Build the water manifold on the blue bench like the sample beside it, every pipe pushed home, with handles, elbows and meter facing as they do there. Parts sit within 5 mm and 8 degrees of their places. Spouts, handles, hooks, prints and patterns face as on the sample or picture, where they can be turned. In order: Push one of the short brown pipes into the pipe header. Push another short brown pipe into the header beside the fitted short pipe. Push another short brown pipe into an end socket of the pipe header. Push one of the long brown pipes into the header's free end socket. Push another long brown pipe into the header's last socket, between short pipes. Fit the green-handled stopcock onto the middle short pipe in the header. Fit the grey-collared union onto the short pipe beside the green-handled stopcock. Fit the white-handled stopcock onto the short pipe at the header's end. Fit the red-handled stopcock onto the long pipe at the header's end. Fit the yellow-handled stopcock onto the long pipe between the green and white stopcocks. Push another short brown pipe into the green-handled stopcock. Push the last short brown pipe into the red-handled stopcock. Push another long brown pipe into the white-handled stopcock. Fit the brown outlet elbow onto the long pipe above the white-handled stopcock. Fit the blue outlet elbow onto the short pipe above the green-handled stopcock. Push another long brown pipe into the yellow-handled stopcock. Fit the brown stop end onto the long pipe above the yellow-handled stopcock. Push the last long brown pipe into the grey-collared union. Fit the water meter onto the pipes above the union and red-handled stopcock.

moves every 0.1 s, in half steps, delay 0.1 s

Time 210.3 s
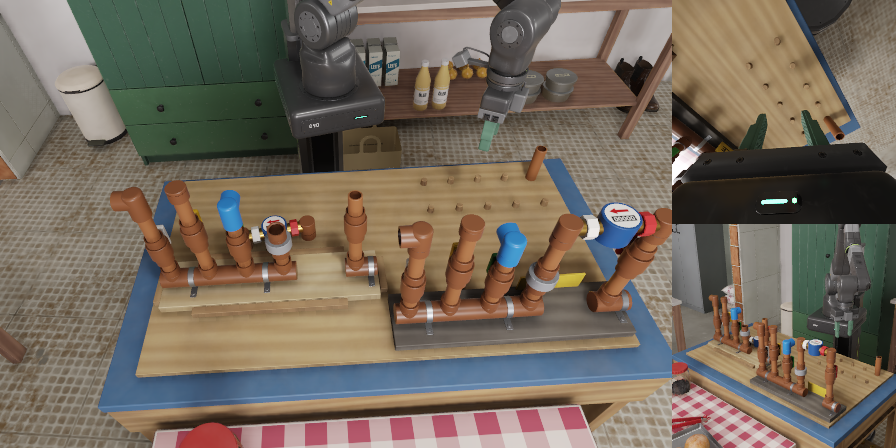C549 R576649434500600500546500589049e533532491

R608528544500476500500
R597528541501478498500
R581528537501482498500
R562528528499486498500
R545528518499490498500
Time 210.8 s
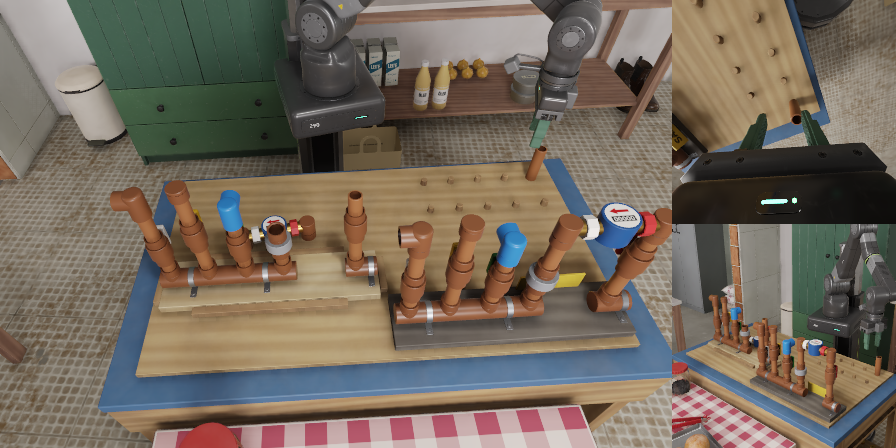C549 R604657445499600500526500597049e550541493

R524522510
R507518504
hold
R496502501
hold
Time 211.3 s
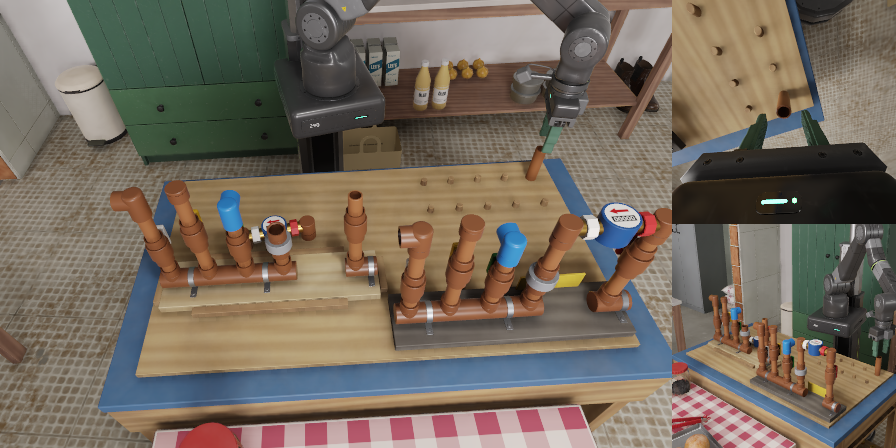C549 R611663448500600500522500598049e556545493

hold
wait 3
R494498500
hold
hold
hold
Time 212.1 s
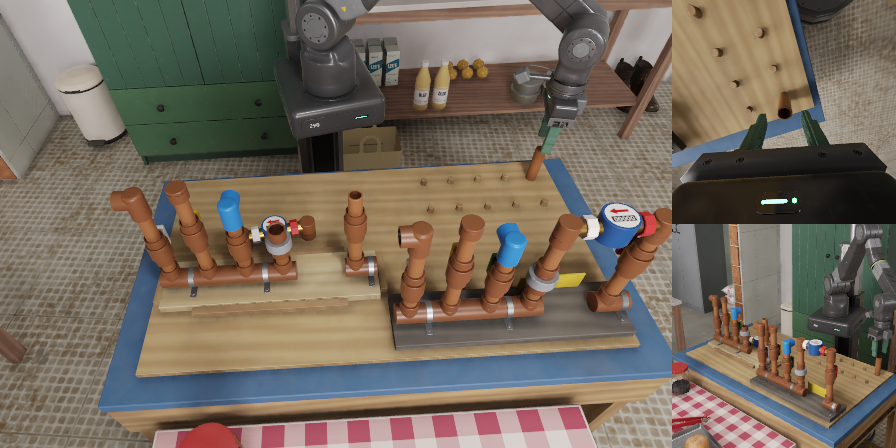C549 R610663448500600500522500598049e556545493

R496512501
R496528501
R496544501
R497550503
R497540503
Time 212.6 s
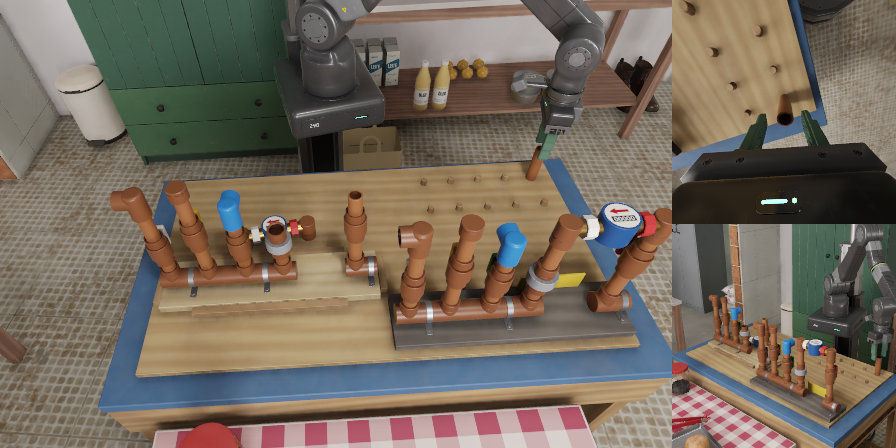C549 R610669447500600500522500598049e558548492

R498522501
R498506501
hold
R499498502500498500460
R498498501500498500460
